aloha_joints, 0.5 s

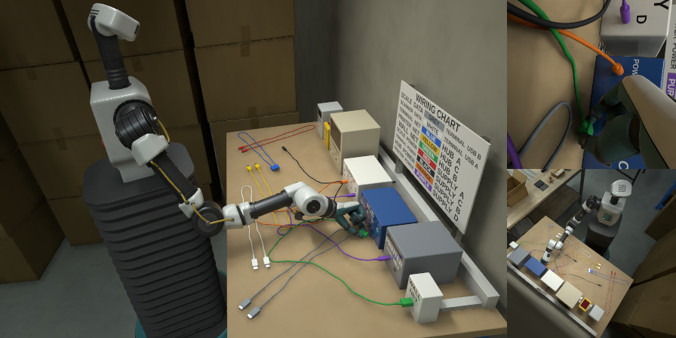R joints 19 23 79 14 -42 -50, 594 -464 855, 39 -60 -70, 84 54 0, 3, tips 14 33 124, 16 59 126, 7 44 66, -10 41 57, -21 39 53. Torso joints 370. Base. Camera 50 -1154 1658, 25 81 -53, 93 -35 -10
[0.340, 0.408, 1.372, 0.249, -0.728, -0.875, 0.03, 0.014, 0.033, 0.124, 0.016, 0.059, 0.126, 0.007, 0.044, 0.066, -0.010, 0.041, 0.057, -0.021, 0.039, 0.053, 0.370, 0.000, 0.000, 0.000]

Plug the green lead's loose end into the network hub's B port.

[0.261, 0.622, 1.597, 0.679, -0.844, -1.109, 0.00, 0.017, 0.049, 0.119, 0.019, 0.042, 0.119, 0.007, 0.045, 0.063, -0.011, 0.042, 0.056, -0.022, 0.041, 0.051, 0.370, 0.000, 0.000, 0.000]
